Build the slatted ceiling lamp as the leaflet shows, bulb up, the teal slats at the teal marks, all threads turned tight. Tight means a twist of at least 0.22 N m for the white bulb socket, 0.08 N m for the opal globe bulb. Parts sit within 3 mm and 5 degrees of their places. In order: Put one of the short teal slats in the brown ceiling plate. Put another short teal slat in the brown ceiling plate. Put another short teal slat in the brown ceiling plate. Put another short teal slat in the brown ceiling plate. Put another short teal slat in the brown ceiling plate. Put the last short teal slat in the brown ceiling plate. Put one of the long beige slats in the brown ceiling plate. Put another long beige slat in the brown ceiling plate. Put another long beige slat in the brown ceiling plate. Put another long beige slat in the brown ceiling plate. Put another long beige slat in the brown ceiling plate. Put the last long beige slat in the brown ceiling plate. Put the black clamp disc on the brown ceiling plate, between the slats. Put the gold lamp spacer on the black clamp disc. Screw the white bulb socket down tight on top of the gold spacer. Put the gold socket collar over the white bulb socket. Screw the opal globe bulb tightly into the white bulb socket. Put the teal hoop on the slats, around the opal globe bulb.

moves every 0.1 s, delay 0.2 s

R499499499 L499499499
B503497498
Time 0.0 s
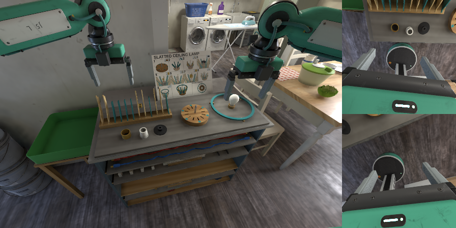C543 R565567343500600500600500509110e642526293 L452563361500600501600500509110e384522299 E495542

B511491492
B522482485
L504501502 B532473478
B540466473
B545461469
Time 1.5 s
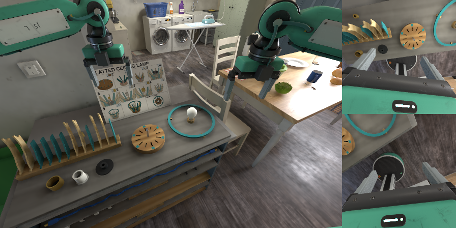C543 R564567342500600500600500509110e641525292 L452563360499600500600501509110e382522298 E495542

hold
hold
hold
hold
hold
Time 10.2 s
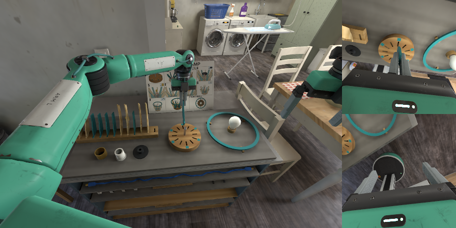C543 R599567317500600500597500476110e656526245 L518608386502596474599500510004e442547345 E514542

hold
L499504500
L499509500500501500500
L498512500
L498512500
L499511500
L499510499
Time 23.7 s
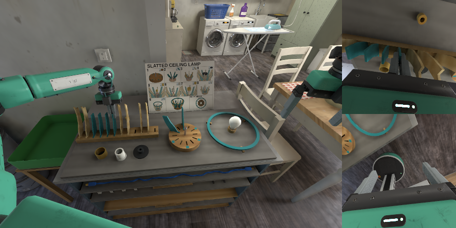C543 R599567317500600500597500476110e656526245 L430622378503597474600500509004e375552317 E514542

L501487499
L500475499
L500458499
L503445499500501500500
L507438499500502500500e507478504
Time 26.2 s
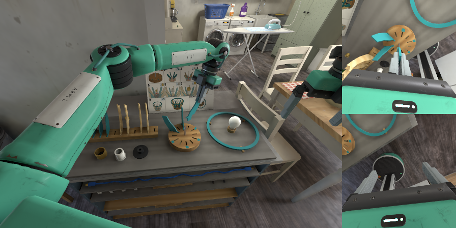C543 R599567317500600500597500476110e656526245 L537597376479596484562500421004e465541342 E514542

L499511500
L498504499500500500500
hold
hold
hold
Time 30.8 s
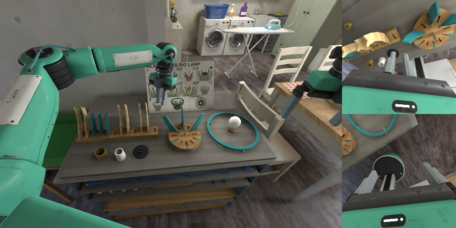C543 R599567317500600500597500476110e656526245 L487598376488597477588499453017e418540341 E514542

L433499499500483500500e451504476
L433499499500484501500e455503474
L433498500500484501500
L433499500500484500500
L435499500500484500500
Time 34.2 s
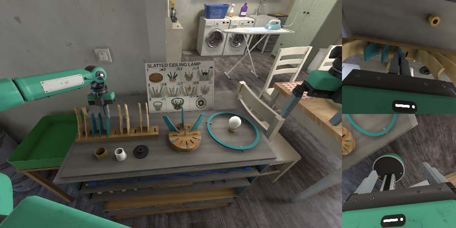C543 R599567317500600500597500476110e656526245 L422621376503597474600499509004e371552313 E514542

L501478499
L502461498500499500500
L507452496500494500500e500484498
L520461491500485500500
L536476485500474501500
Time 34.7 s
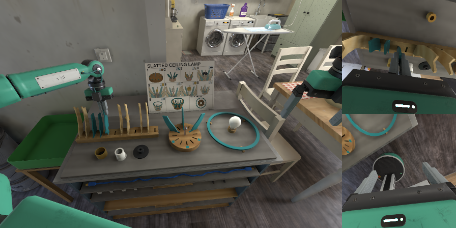C543 R599567317500600500597500476110e656526245 L422612376503597474600499510004e370550312 E514542

L552489480499462501500
L562496476499454500500
L567499474500450499500e505496505
L567499474500450499500e509491508
L564499475500451499500
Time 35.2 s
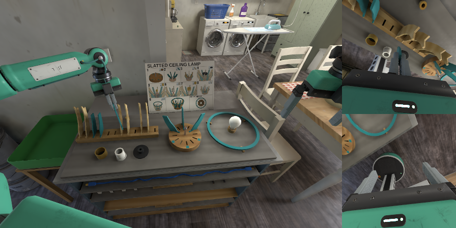C543 R599566317500600500597500476110e656526246 L443601368515597479581500559004e371546312 E514542

L561500476499453500500
L559500478499454500500
L558500478500455500500e531484524
L555505478500456499500e538483526
L552512479500458499500e544485528
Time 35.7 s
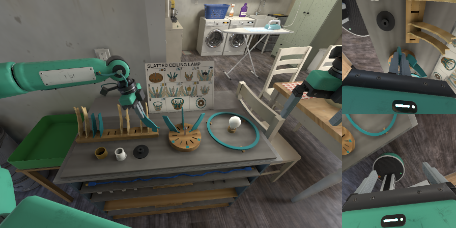C543 R599567317500600500597500476110e656526246 L476601357525597498506501600004e378541319 E514542

L540516483500467499500
L525516489500479500500
L511511494500490499500
L502504497500496499500
hold
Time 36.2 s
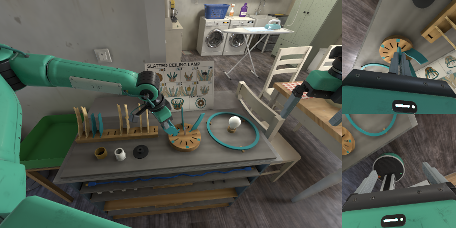C543 R599567317500600500597500476110e656526246 L499607348522597514445500584004e397535331 E514542

hold
L500499500
hold
L500501500
L499506500501500501500
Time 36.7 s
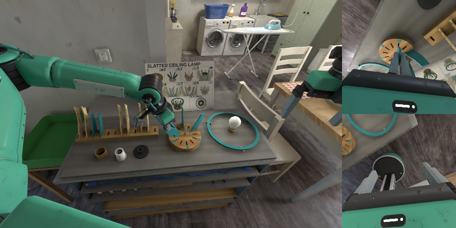C543 R599567317500600500597500476110e656526246 L500608347522596515442501582004e398535332 E514542

L500512500
L500514500
L500515500
L500515500
L499516499
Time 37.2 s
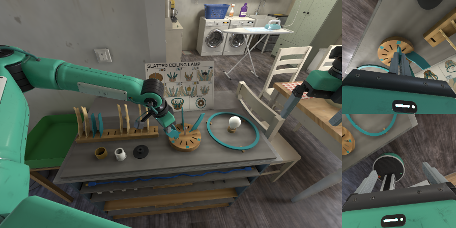C543 R599567317500600500597500476110e656526246 L500613348521597515442500582004e399537333 E514542

L499519500
L500515500
L500507500
L499502499501500500500
L499502500e503498501
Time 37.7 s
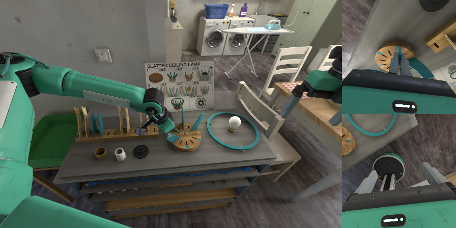C543 R599567317500600500597500476110e656526246 L501621348521597515442500582005e400542334 E514542

hold
hold
L499502500500500500513
hold
hold
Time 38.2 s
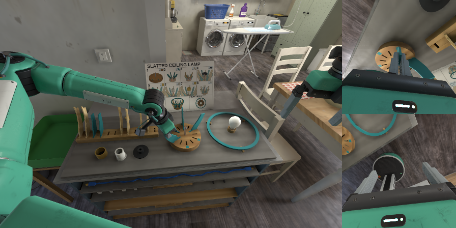C543 R599567317500600500597500476110e656526246 L501621348521596515443500582004e400541334 E514542

hold
hold
L500498499
L500496499
L499490499
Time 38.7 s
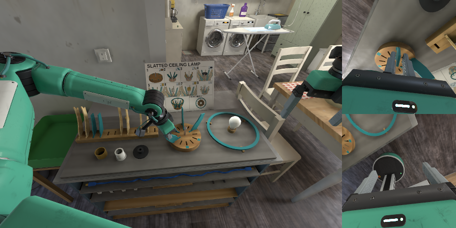C543 R599567317500600500597500476110e656526246 L500622348521596515443500582017e400541334 E514542

L498482499
L497468500500502500500
L492460502500506500500
L479468506500515500500e476490484
L465481511500524500500
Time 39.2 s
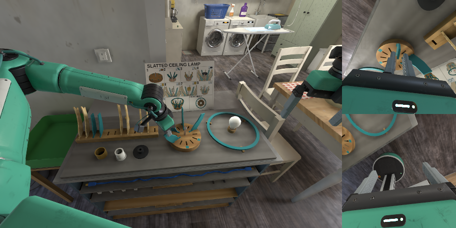C543 R599567317500600500597500476110e656526245 L500614348521596515443500582017e399538332 E514542

L452492515500533500500
L443498518500539500500
L438500519500543500500
L438499519500544500500e473513477
L438499518500544500500e481509482
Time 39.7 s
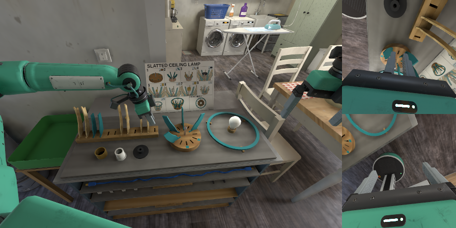C543 R599567317500600500597500476110e656526246 L481605355526597504487500599017e380540320 E514542

L438499519501544500500e486507486
L437500519501545500500e491506491
L436500520501545501500e495504495
L436500520501544501500e498503498
L439500519500542501500e500502500
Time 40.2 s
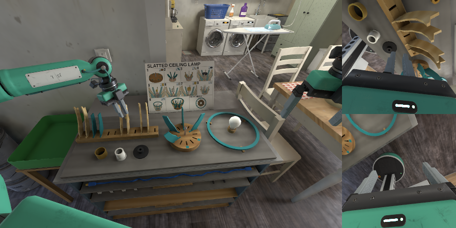C543 R599567317500600500597500476110e656526246 L447605365521596484562499578017e368546309 E514542

L446499518500538501500
L456502515501531501500
L471511509501521502500
L485522504501511502500
L495533501
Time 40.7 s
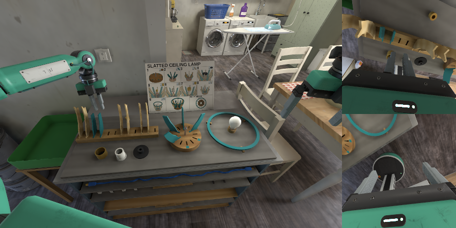C543 R599567317500600500597500476110e656526245 L417605374507596474598498519017e367547308 E514542

L499536500
L500527499500501500500
L501515499
hold
hold
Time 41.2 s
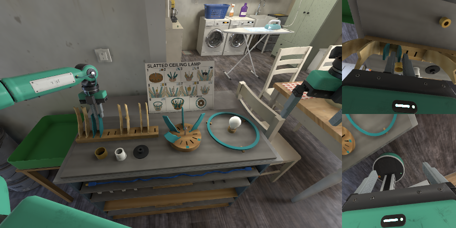C543 R599567317500600500597500476110e657526245 L413620376503597474600500509017e368552309 E514542

hold
hold
L500499499500500500483
hold
hold
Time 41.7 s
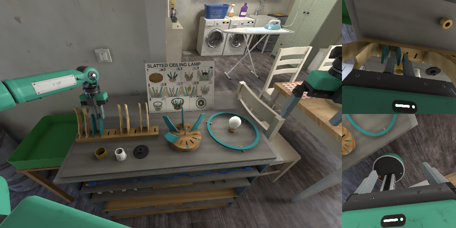C543 R599567317500600500597500476110e656526246 L413622376503597474600500509017e368552309 E514542

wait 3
L500499499501499500500
L500498499e502495502
L500495499e502494502
L500489499e501497501
L501479499
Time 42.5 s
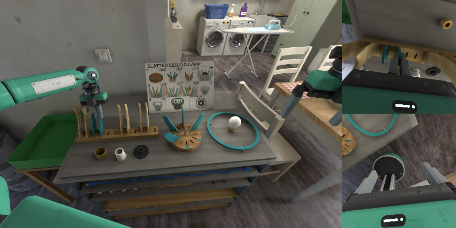C543 R599567317500600500597500476110e656526246 L413621376503597475600500510004e368551309 E514542

L502462499500499500500
L506446498500496500500
L516437496499487500500
L529438493499476501500e506481504
L544449491499463501500e507481505
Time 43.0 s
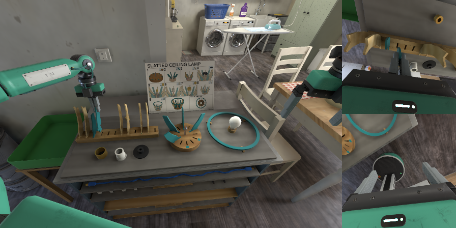C543 R599566317500600500597500476110e657526245 L414606376504597475599499512004e367548308 E514542

L554464489500454500500e506485504
L559481489500449500500
L561493489500447499500
L562499490500446499500
L560500490500446499500e512489510
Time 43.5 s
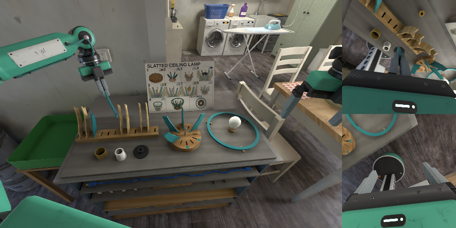C543 R599567317500600500597500476110e656526246 L437584372517597483569500572004e369540309 E514542

L557500490500448499500e515485512
L555499491500450499500e521482516
L553500491500451499500
L552500491500451500500
L552500490500451500500
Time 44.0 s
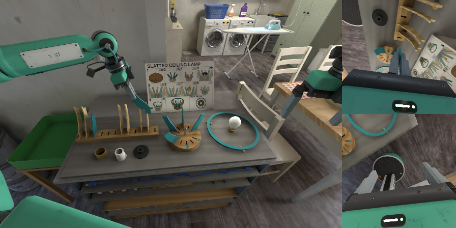C543 R599567317500600500597500476110e656526246 L468584367525597505481500598004e376534315 E514542

L551499490500451500500e552470525
L551499489501451500500e560467523
L552499488501450500500e569469522
L553500488500448500500e576474519
L553499488500447500500e581477514
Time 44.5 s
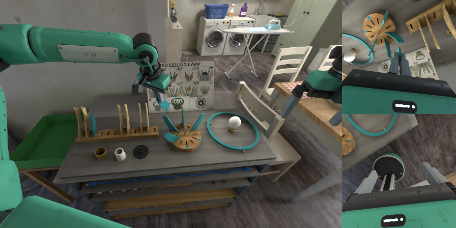C543 R599567317500600500597500476110e656526246 L495584363512597523412500547004e400519327 E514542

L554501486501446500500e584482508
L554504485501446500500e584490504
L552516485500448500500e581503502
L550533486500451500500
L541545488501459500500
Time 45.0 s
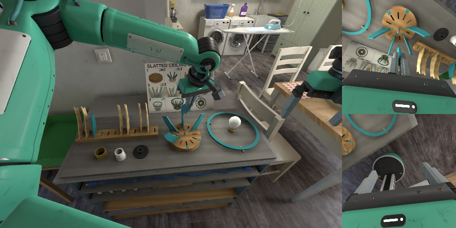C543 R599567317500600500597500476110e656526246 L524585357487596523411499454004e442508333 E514542

L528547491501471499500
L515538494501483499500
L505524497500492499500
L500511498
hold
